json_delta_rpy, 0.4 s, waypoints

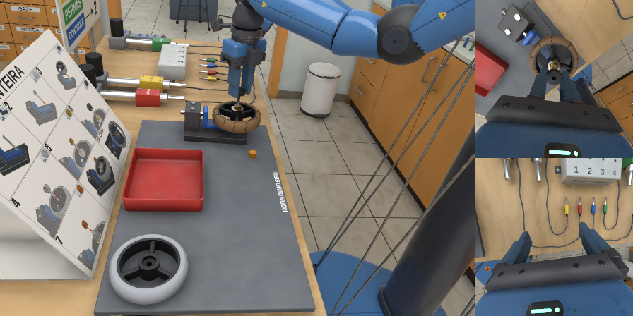R 474 -430 162, 40 -22 -89, 10 -96 28, 94. L 499 -161 144, 0 -1 -100, -84 -55 0, 28. Camera 617 651 532, -13 -80 -59, -99 9 10

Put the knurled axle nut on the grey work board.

{"right": {"position": {"x": -0.2, "y": 0.2, "z": 0.2}}, "left": {"position": {"x": 0.4, "y": 64.7, "z": 17.3}, "rotation": {"roll": 0.1, "pitch": 0.3, "yaw": 3.1}, "grip": 0.00}}
